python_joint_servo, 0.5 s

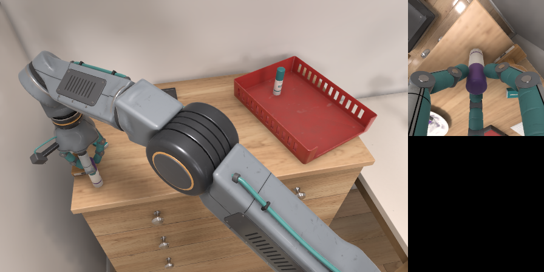R joints -46 52 47 -30 98 1, 511 465 83, 0 0 -100, 97 26 0, 22, tips 0 -19 147, 17 10 147, -17 10 147. Torso joints 519. Camera 6 273 682, 67 -11 -74, -18 -98 -1
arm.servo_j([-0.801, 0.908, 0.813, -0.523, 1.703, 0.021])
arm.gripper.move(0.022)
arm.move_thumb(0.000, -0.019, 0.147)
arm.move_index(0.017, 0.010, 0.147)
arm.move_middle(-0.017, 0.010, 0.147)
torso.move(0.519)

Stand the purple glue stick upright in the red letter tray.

arm.servo_j([-0.801, 0.907, 0.815, -0.523, 1.702, 0.021])
arm.gripper.move(0.005)
arm.move_thumb(0.000, -0.009, 0.142)
arm.move_index(0.005, 0.003, 0.141)
arm.move_middle(-0.004, 0.003, 0.141)
